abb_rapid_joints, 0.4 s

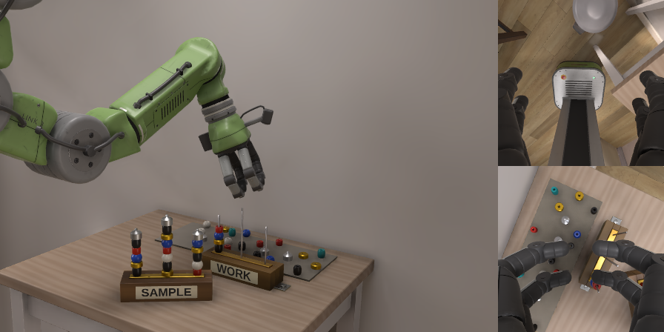R joints 46 -21 71 66 111 131 -85, 316 -569 967, -12 -38 -92, -96 27 1, 22, tips 18 -19 131, 18 19 130, -18 19 130, -18 -19 131. L joints -29 -13 87 38 120 148 -121, 459 -10 987, 0 0 -100, 0 -100 0, 126, tips 18 74 147, 18 -74 147, -18 -74 147, -18 74 147. Torso joints 743. Base. Camera -658 -377 1253, 96 -18 -23, -18 -98 3
T_ROB_R: MoveAbsJ [46.2,-20.7,71.1,66.3,111.2,130.9,-85.5], vmax, fine, tool0;
T_ROB_R: g_MoveTo 22.2;
T_ROB_R: Set_thumb [18.4,-18.8,130.9];
T_ROB_R: Set_index [18.4,19.4,130.3];
T_ROB_R: Set_middle [-18.4,19.2,130.4];
T_ROB_R: Set_ring [-18.4,-18.9,130.5];
T_ROB_L: MoveAbsJ [-28.7,-12.6,87.2,37.9,120.1,147.7,-121.2], vmax, fine, tool0;
T_ROB_L: g_MoveTo 126.1;
T_ROB_L: Set_thumb [18.4,74.0,146.6];
T_ROB_L: Set_index [18.4,-74.1,146.5];
T_ROB_L: Set_middle [-18.4,-74.1,146.5];
T_ROB_L: Set_ring [-18.4,74.1,146.5];
Set_torso [743.2];
Set_base [0.0,0.0,0.0];

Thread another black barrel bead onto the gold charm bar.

T_ROB_R: MoveAbsJ [53.6,-10.6,59.5,59.2,132.8,116.8,-99.2], vmax, fine, tool0;
T_ROB_R: Set_thumb [18.4,-18.7,130.9];
T_ROB_R: Set_middle [-18.4,19.3,130.3];
T_ROB_R: Set_ring [-18.4,-19.5,130.5];
T_ROB_L: MoveAbsJ [-28.6,-12.7,87.3,38.0,120.1,147.7,-121.3], vmax, fine, tool0;
Set_base [0.1,-0.1,0.0];
